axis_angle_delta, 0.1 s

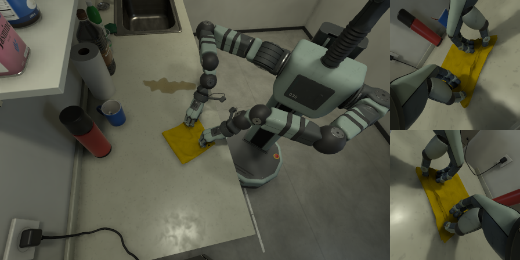R 416 -347 16, 6 0 -100, 100 1 6, 21, tips 13 22 104, 18 55 105, 3 56 105, -11 56 102. L 460 -247 17, 4 -4 -100, -66 75 -6, 20, tips 12 -23 105, 17 -55 106, 3 -56 105, -11 -57 102. Camera 822 -136 755, -44 -22 -87, -55 83 7

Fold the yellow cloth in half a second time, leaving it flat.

right position: 0.2 0.0 0.0; gripper: 1.8; thumb: 0.0 0.1 0.0; index: 0.0 -0.3 0.0; middle: 0.0 -0.1 0.0; ring: 0.0 -0.5 0.0
left position: 0.3 -0.1 0.0; rotation: -0.48 -0.81 0.34 0.1; gripper: 1.0; thumb: 0.1 -0.8 -0.2; index: 0.0 0.6 -0.2; middle: 0.0 0.2 -0.1; ring: 0.0 0.7 0.0
